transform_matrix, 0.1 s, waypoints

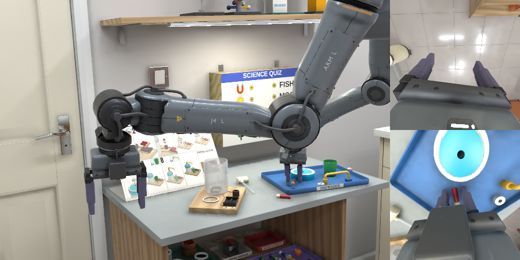R 340 -534 23, 1 -21 -98, -100 -7 0, 34. L 526 394 229, 11 -12 -99, -78 -63 -1, 94. Base. Camera -10 1195 570, 39 -90 -20, -92 -39 -4
right matrix: 0.071 -0.997 0.011 0.340 -0.975 -0.072 -0.208 -0.534 0.209 0.004 -0.978 0.023; gripper: 0.034
left matrix: 0.621 -0.776 0.113 0.526 -0.767 -0.631 -0.118 0.394 0.163 -0.013 -0.987 0.229; gripper: 0.094
base: 0.000 0.000 0.000

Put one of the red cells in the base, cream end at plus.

right matrix: 0.069 -0.997 0.017 0.340 -0.975 -0.071 -0.211 -0.534 0.211 -0.002 -0.977 0.022; gripper: 0.000
left matrix: 0.620 -0.776 0.113 0.526 -0.767 -0.630 -0.119 0.394 0.163 -0.013 -0.987 0.228
base: 0.000 0.000 -0.001
